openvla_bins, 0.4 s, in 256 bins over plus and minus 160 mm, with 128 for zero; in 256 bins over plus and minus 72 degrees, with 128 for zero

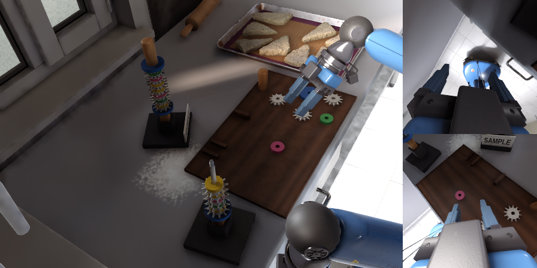R 243 -76 1032, -54 74 41, -37 -64 67, 48. L 180 288 723, 10 69 72, 14 -73 67, 94. Base. Camera 818, -10 -69 -72

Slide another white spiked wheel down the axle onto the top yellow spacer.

154 121 177 128 128 128 130 128 128 128 128 128 128 255 128 128 128
